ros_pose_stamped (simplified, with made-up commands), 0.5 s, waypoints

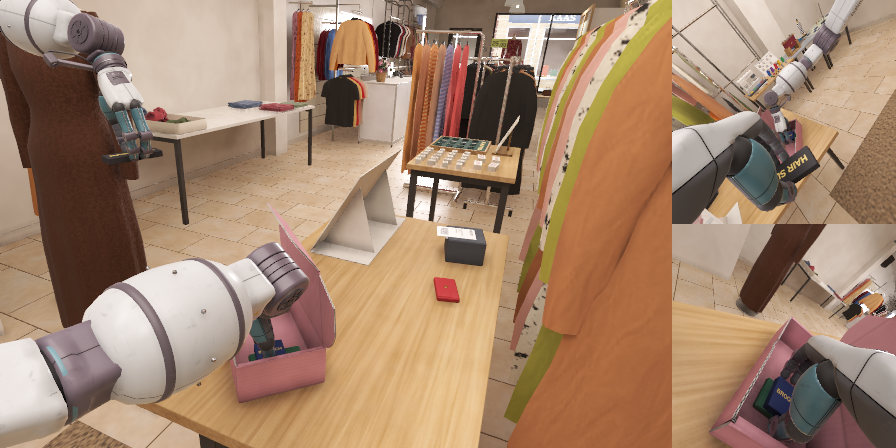R 749 -110 42, 14 0 -99, 5 100 0, 66, tips 22 15 153, 30 101 155, 6 101 154. L 557 239 366, 9 0 -100, -34 94 -3, 35, tips 22 -30 153, 29 -85 155, 7 -85 154. Base. Camera 585 -757 581, 39 84 -38, 91 -41 4
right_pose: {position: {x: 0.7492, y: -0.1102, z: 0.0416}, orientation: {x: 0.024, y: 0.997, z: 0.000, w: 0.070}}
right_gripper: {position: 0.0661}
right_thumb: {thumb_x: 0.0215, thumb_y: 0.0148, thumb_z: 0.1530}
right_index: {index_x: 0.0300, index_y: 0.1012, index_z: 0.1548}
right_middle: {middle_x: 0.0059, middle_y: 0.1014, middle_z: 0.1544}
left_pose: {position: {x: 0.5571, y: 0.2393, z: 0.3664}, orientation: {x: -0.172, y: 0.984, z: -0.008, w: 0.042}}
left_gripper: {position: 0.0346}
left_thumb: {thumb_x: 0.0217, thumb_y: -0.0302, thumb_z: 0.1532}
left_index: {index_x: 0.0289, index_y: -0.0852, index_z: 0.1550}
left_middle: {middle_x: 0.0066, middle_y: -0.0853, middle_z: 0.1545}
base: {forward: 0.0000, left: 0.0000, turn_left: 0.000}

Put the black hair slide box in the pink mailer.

right_pose: {position: {x: 0.7198, y: -0.1417, z: 0.1483}, orientation: {x: 0.056, y: 0.993, z: -0.001, w: 0.103}}
right_thumb: {thumb_x: 0.0217, thumb_y: 0.0148, thumb_z: 0.1530}
right_index: {index_x: 0.0300, index_y: 0.1010, index_z: 0.1548}
right_middle: {middle_x: 0.0060, middle_y: 0.1015, middle_z: 0.1544}
left_pose: {position: {x: 0.5568, y: 0.2393, z: 0.3671}, orientation: {x: -0.172, y: 0.984, z: -0.008, w: 0.043}}
left_gripper: {position: 0.0197}
left_thumb: {thumb_x: 0.0226, thumb_y: -0.0417, thumb_z: 0.1514}
left_index: {index_x: 0.0293, index_y: -0.0760, index_z: 0.1527}
left_middle: {middle_x: 0.0068, middle_y: -0.0821, middle_z: 0.1534}
base: {forward: 0.0001, left: -0.0002, turn_left: 0.000}
